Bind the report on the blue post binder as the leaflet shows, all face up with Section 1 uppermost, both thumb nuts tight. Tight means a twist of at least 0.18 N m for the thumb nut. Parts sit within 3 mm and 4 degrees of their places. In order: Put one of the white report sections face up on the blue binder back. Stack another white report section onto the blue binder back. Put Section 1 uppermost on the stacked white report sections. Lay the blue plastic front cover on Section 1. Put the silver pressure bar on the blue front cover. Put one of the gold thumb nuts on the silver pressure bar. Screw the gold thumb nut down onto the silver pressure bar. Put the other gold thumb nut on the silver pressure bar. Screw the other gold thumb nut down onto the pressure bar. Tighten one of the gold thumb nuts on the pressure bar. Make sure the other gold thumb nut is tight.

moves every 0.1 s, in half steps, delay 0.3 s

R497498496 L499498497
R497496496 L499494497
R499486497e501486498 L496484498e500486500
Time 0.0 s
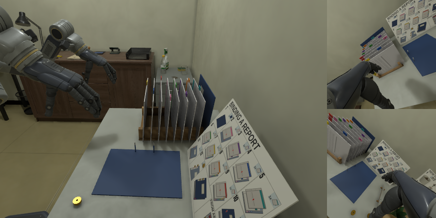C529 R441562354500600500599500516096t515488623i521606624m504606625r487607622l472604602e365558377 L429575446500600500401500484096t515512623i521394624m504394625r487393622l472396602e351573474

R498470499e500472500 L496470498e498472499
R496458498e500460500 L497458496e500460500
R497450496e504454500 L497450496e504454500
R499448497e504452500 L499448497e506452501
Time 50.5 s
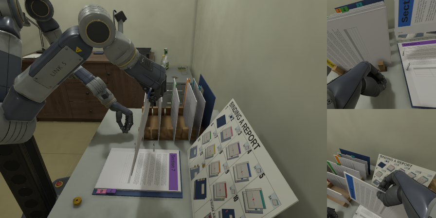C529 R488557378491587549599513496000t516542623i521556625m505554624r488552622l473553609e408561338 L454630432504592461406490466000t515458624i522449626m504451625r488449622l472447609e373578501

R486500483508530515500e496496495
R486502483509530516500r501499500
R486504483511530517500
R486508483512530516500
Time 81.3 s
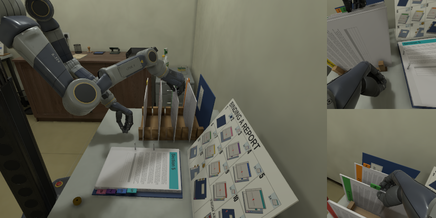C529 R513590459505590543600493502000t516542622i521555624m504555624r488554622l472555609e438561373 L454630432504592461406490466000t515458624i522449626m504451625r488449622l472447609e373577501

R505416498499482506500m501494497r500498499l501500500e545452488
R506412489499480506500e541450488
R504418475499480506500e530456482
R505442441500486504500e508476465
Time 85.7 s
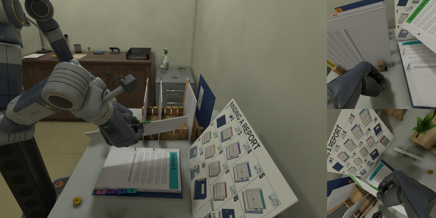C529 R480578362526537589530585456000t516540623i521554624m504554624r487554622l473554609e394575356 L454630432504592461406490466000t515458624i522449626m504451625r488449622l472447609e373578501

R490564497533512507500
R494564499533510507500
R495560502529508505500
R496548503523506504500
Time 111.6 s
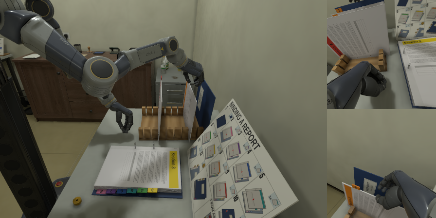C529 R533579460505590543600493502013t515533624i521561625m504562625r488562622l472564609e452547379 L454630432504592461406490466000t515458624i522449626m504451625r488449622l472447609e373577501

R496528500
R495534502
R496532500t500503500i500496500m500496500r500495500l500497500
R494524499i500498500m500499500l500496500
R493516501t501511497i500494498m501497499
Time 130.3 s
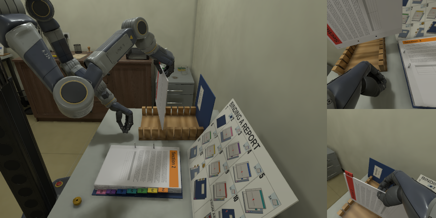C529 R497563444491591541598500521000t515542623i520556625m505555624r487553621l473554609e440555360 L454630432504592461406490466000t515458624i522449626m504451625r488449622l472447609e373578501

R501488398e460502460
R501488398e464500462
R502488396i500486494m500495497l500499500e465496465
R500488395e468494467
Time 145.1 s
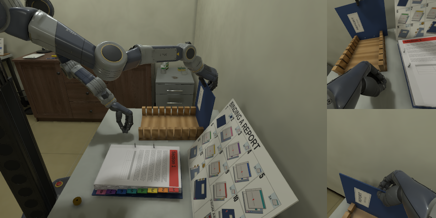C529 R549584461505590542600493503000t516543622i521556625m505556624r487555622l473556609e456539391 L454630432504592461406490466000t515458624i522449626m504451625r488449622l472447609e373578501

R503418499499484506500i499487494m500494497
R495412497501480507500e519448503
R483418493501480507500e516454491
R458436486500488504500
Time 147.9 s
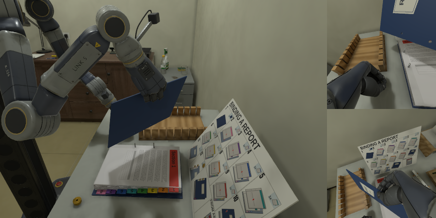C529 R490560386497568573569554453000t516542623i521556624m504555624r487553622l473555609e417564347 L454630432504592461406490466000t515458624i522449626m504451625r488449622l472447609e373578501

R475526450521526511500e464520517
R476528453523526512500
R477532458523524512500
R477536462524522511500
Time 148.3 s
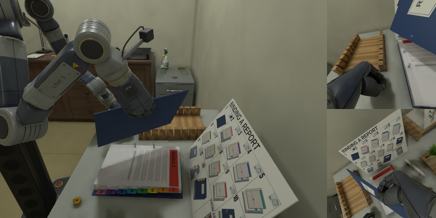C529 R485565374507556582553568449000t516542623i521556625m504555624r487553622l473555609e407569350 L454630432504592461406490466000t515458624i522449626m504451625r488449622l472447609e373577501

R480542466526522510500
R482544470528520511500
R484546475528518511500
R486550479529518509500
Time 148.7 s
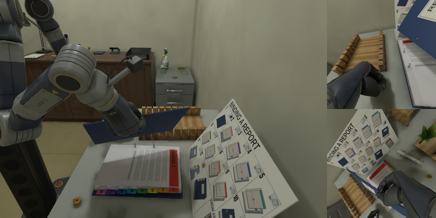C529 R480573364519542589537581454000t516542623i521556624m504556624r487553622l473555609e400573355 L454630432504592461406490466000t515458624i522449626m504451625r488449622l472447609e373577501

R487554482530518507500
R489558487532516508500
R492560493532514508500
R495560497531512506500
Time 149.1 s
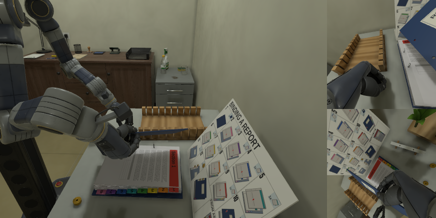C529 R478584357531521593523593471000t516542623i521556624m504556624r487554622l473555609e395577362 L454630432504592461406490466000t515458624i522449626m504451625r488449622l472447609e373577501

R496558500531510506500
R495548502525510504500
R495534502517508502500
R496518503511504501500t502524488i499489495m500496498e496498495
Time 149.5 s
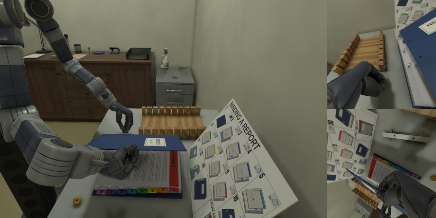C529 R477596356539503592517598490000t516541623i521556624m504556624r487554622l473555609e394577365 L454630432504592461406490466000t515458624i522449626m504451625r488449622l472447609e373577501

hold
hold
hold
hold
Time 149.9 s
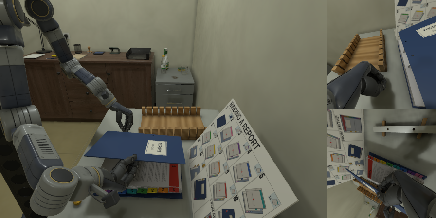C529 R477604356544490589515599503000t516541623i521556624m504556624r487554622l473555609e394578365 L454630432504592461406490466000t515458624i522449626m504451625r488449622l472447609e373577501

hold
R499496502
hold
hold
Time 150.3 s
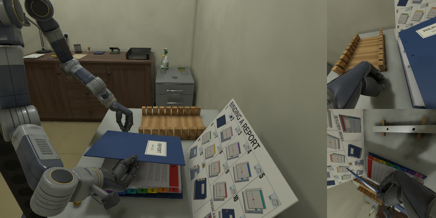C529 R477604356545491589514599503000t516542623i520556624m504556624r487554622l473555609e394577365 L454630432504592461407490466000t515458624i522449626m504451625r488449622l472447609e373577501

R496510503500500496500
R496522503500498491500
R497526501499498490500
R498522499499498490500
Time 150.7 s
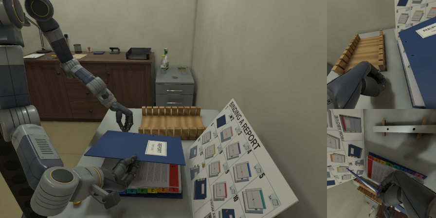C529 R477604356544491589515599503000t516542623i520556624m504556624r487554622l473555609e394577365 L454630432504592461406490466000t515458624i522449626m504451625r488449622l472447609e373577501

R497514501498500495500
hold
hold
hold
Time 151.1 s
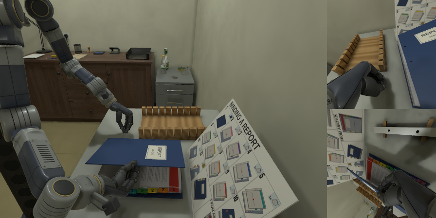C529 R477610356542489590522598502000t516542623i520556624m504556624r487554622l473555609e394577365 L454630432504592461406490466000t515458624i522449626m504451625r488449622l472447609e373577501

R497504501
R499512502
R499514502498500499500
R498512504
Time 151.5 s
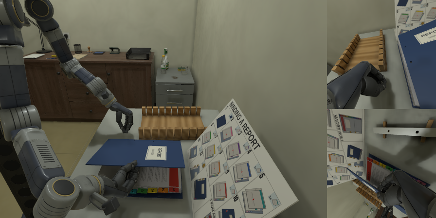C529 R477610356543489590522598501000t516542623i520556624m504556624r487554622l473555609e394578365 L454630432504592461406490466000t515458624i522449626m504451625r488449622l472447609e373577501

R498508504498500499500
hold
hold
hold
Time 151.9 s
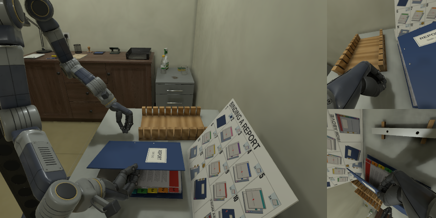C529 R477614356543491590522598499000t516542623i520556624m504556624r487554622l473555609e394578365 L454630432504592461406490466000t515458624i522449626m504451625r488449622l472447609e373577501

R497500501494502503500
R497502501487502507500
R497504501482502508500
R496508500476504510500i500488496m501496500
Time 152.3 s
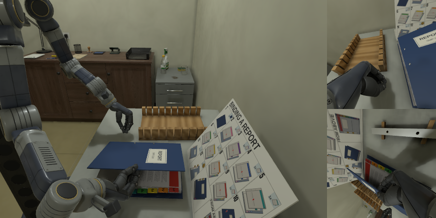C529 R477614356543492590522598498000t516542623i520556624m504556624r487554622l473555609e394578365 L454630432504592461407490466000t515458624i522449626m504451625r488449622l472447609e373577501

R497508501473504512500
R497508501473504512500
R498516499473504512500
R499524497473504512500
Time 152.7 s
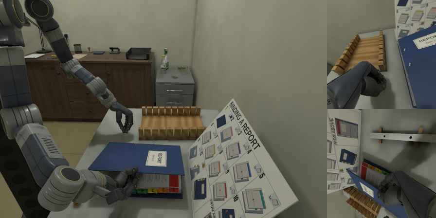C529 R477617356545513588513597479000t516543623i521557625m504556625r487554622l473555609e392579370 L454630432504592461407490466000t515458624i522449626m504451625r488449622l472447609e373577501

R497528496475504512500t501521489i499486494m500495497r501496498
R497530496476504510500t500516493i499489496m500496498r501497499
R499524497480502507500t500505498i500496499m500499500r500499500
R498516499488502505500t500499500i500501500m500501500r500501500l500501500
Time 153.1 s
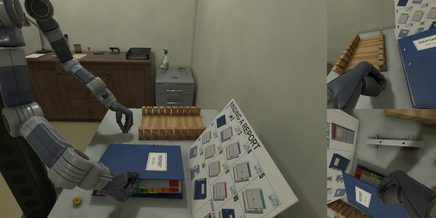C529 R477622355546533583504592461000t516544622i521557625m505556625r487554622l473555609e391579373 L454630432504592461406490466000t515458624i522449626m504451625r488449622l472447609e373577501

R496508498494502503500t500497500i500501499m500502500r500502500l500502500
Rt500496500i500502499m500503500r500504500l500503500
Ri500502500m500504500r500504500
Ri500502500l500502500
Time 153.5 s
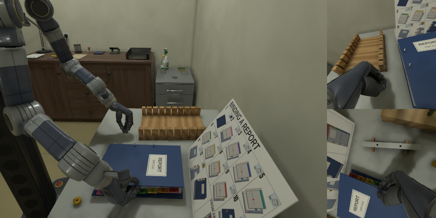C529 R477628354545545577498587450001t516542622i521560626m504558625r487555622l473557609e390580375 L454630432504592461406490466000t515458624i522449626m504451625r488449622l472447609e373577501

Rt500499500
R499496497l500501500 L495498504
R497492480 L489494519500506500500
R495486463t499493501i500504500m500504500r500508500l500507500 L482486533501510498500e458504511
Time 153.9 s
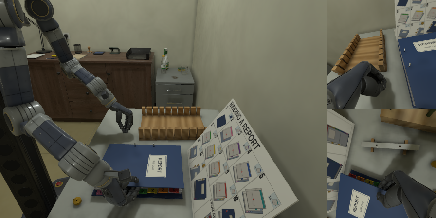C529 R477628354545546577498587450008t516540622i521563625m504561625r487559622l473560609e390580375 L454630432504592461406490466000t515458624i522449626m504451625r488449622l472447609e373577501

R496474466498498499500t499486502i500509500m500509500r500509499l500508500 L477478542502514496500e470494538
R497462476497498501500t499487502i500506500r500508499l500510500 L475478550503516499500e490482568
R500456487493496501500t500491501r500506499l500507500 L470480559504516500500e503470586
R507450504483490502500r500503500l500504500 L465478572504522500500
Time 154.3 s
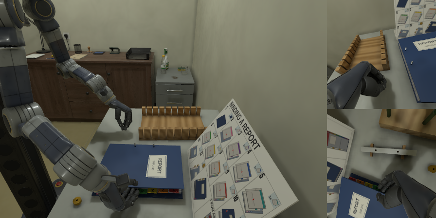C529 R476625348545546577499586449019t515533623i521568625m504566625r487566622l473566609e392579371 L451627438503592461404492473000t515458624i522449626m504451625r488449622l472447609e366577505

R514448521470482504500t500498500e501498489 L461474588504526500500
R520468538459476508500 L459474596504528500500
R524490547454472509500 L462478598504530500500
R529500552452470508500 L469482599506532501500
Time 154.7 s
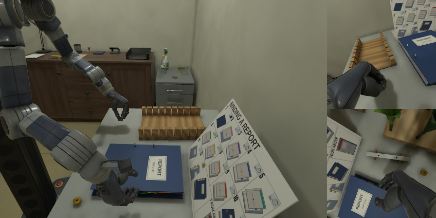C529 R478616347539554574500581441031t515524624i521570625m504570625r487571621l473573609e393579370 L445623451499593464401493485000t515458624i522449626m504451625r488449622l472447609e366571521

R529502552451472505500 L476486598506532501500
R529504552451472507500 L481492592504528500500
R528504554451470507500 L485494583503524499500e544372549
R526504553452470508500 L489494562503520499500e548394529
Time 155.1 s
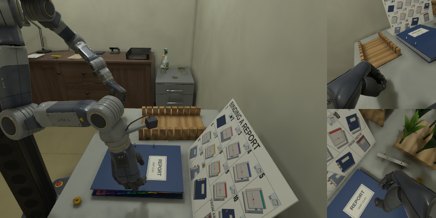C529 R483615357521580556511555418031t515524624i521570625m504571625r487571622l473573609e394578368 L437619473491595469401493508000t515458624i522449626m504451625r488449622l472447609e366550546

R525506550453472506500 L493496542503512499500e539428512
R523506545459476505500 L496498520503506499500
R518504537466480504500
R511502526475486504500e537488491
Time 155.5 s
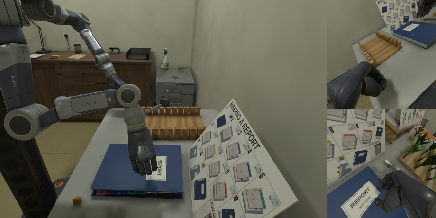C529 R489617367506597525529523407031t515524624i521570625m504571625r487571622l473573609e400577366 L434618489486595473403493524000t515458624i522449626m504451625r488449622l472447609e373524557

R507502517485492503500e527490492
R502502508493496501500
R499500502
hold
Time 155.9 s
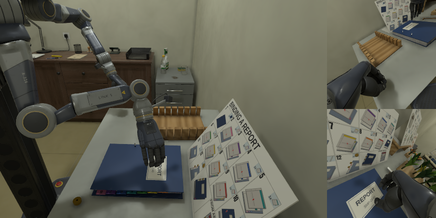C529 R493618374500600502541501409031t515524624i521570625m504571625r487571622l473573609e409575364 L434618491486596474404493526000t515458624i522449626m504451625r488449622l472447609e375519558

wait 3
R497500496
L496500498
hold
hold
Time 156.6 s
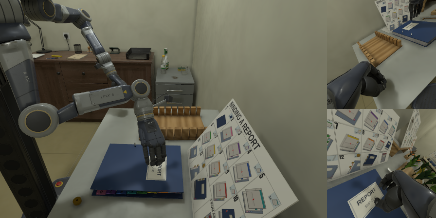C529 R493618375500600500542500409031t515524624i521570625m504571625r487571622l473573609e411574364 L434618491486596474404493526000t515458624i522449626m504451625r488449622l472447609e375519558

hold
B500498495
B502491482
R499500497 B503482465
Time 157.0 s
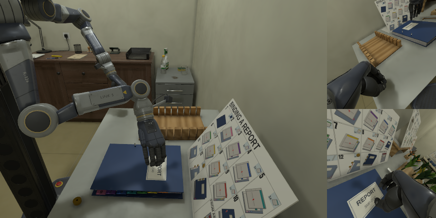C529 R493618374500600500542500409031t515524624i521570625m504571625r487571622l473573609e411574364 L434618491486596474404493526000t515458624i522449626m504451625r488449622l472447609e375520558

B504474451
B504470443
R499502493 B504471443
L496498498 B504475451
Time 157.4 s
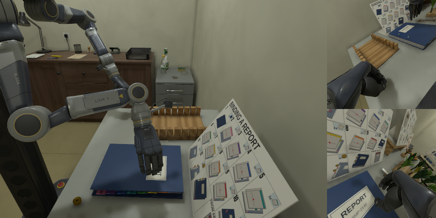C529 R490618360500600499535499406031t515524624i521570625m504571625r487571622l473573609e409574357 L440618481484596475406493533000t515458624i522449626m504451625r488449622l472447609e384520553

B503483466
B501492484
hold
hold
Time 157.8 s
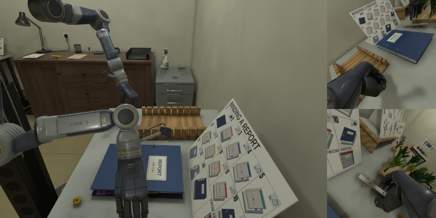C529 R482619324500600500519500402031t515524624i521570625m504571625r487571622l473573609e399574335 L453618451480596479413493549000t515458624i522449626m504451625r488449622l472447609e412520532

hold
hold
hold
hold
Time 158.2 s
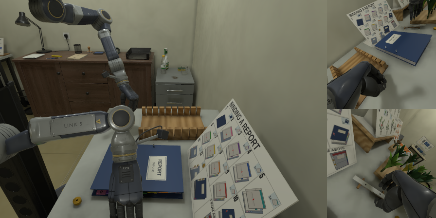C529 R481618325500600500518500402031t515524624i521570625m504571625r487571622l473573609e399574335 L453618452480596479413493549000t515458624i522449626m504451625r488449622l472447609e413520531

hold
hold
hold
R500518488
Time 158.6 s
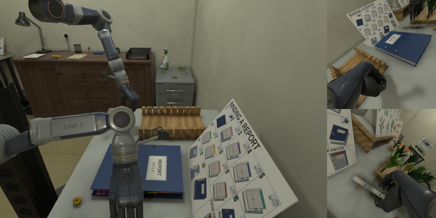C529 R481618324500600500518500402031t515524624i521570625m504571625r487571622l473573609e399574335 L453618451480596479413493549000t515458624i522449626m504451625r488449622l472447609e413520531

R502536476
R502544471
R501546473
R501538482
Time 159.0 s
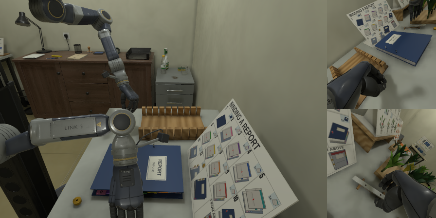C529 R482622322500600500518500402031t515524624i521570625m504571625r487571622l473573609e399574335 L453618452480596479413493549000t515458624i522449626m504451625r488449622l472447609e413520531

R499528490
R498524495
R499524497
R500524500
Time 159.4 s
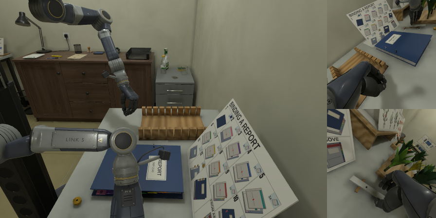C529 R482630318500600500518500402031t515524624i521570625m504571625r487571622l473573609e398574335 L453618452480596479413493549000t515458624i522449626m504451625r488449622l472447609e413520531

R498520499
R498512499
hold
hold
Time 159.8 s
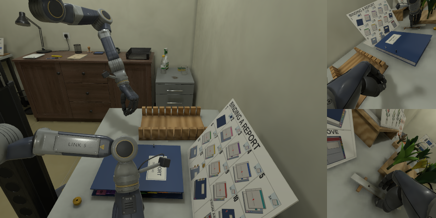C529 R482636317500600500518500402031t515524624i521570625m504571625r487571622l473573609e399575335 L453618452480596479413493549000t515458624i522449626m504451625r488449622l472447609e413520531

Rt500504500i500496500m500495500r500496500l500496500
Rt500505500i500495500r500495500
Ri500495500m500495500r500495500l500495500
Rt500504500i500495500m500495500r500495500l500495500
Rt500504500i500495500m500495500r500495500l500495500
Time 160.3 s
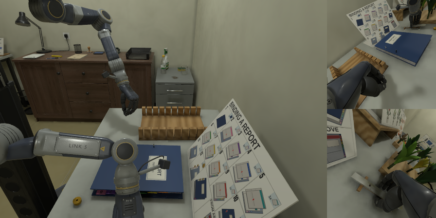C529 R482637317500600500518500402029t515525624i521569625m504569626r487570622l473572609e399575335 L453618452480596479413493549000t515458624i522449626m504451625r488449622l472447609e413520531

Rt500504500i500495500m500494500r500495500l500495500
Rt500504500i500495500m500494500r500495500l500494500
Rt500503499i500499499m500499499r500494500l500494500
R497500501t500509497i500497498m500499498
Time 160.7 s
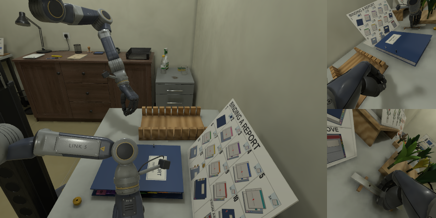C529 R482637317500600500518500402016t515531624i521562625m504562626r487562622l473565609e399575335 L453618452480596479413493549000t515458624i522449626m504451625r488449622l472447609e413520531

Rt501515495i500495498m500498498r501498499
Ri500493498r501498499
Rt500514496m500497499
Rt500513496i499492498r500498499
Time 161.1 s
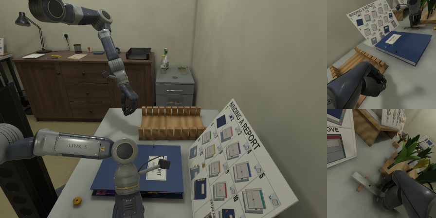C529 R482637317500600500518500402015t516531624i521561625m504560625r487558622l473558609e399575336 L453618452480596479413493549000t515458624i522449626m504451625r488449622l472447609e413520531

hold
hold
R498478499e500496491
R497458501500498500500
R498456508500490500500
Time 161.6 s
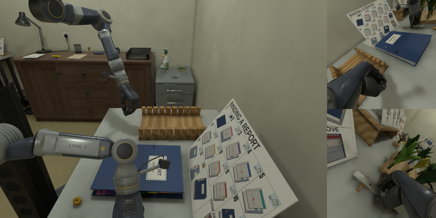C529 R482637317500600500518500402013t516532624i521561625m504560625r487559622l473558609e399575336 L453618452480596479413493549000t515458624i522449626m504451625r488449622l472447609e413520531

R497464519500480500500
R498474533500468500500
R496484548500456500500
R495488554500448500500e458512523
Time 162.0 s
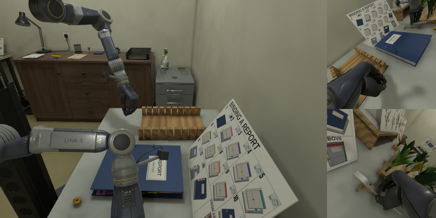C529 R482629319500600500524500403013t516532624i521561626m504560625r487558622l473558609e397575335 L453618452480596479413493549000t515458624i522449626m504451625r488449622l472447609e413520531

R495488559500444500500e455512528
R494488561500442500500e457512538
R494488561500440500500e461510542
R494488561502440501500e467508544
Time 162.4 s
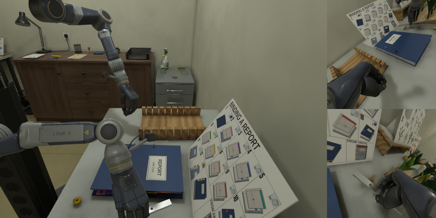C529 R482625331500600500560500420013t516532624i521561626m504560625r487558622l473558609e387578341 L453618452480596479413493549000t515458624i522449626m504451625r488449622l472447609e413520531

R497486560501440498500t499513496i500491497e476500507
R497486560501440498500e487488452
R493490558500442500500e498482428
R493490558500442500500
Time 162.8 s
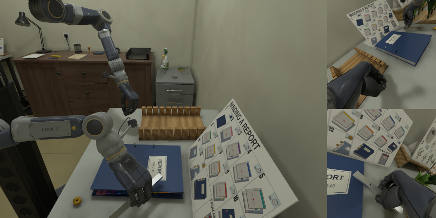C529 R481623343500600500587500450013t516532624i521561626m504560625r487558622l473558609e380579349 L453618452480596479413493549000t515458624i522449626m504451625r488449622l472447609e413520531

R494488561500440500500
R495486563502440501500
R495486563502440501500e535480453
R496488562500442500500e541480458
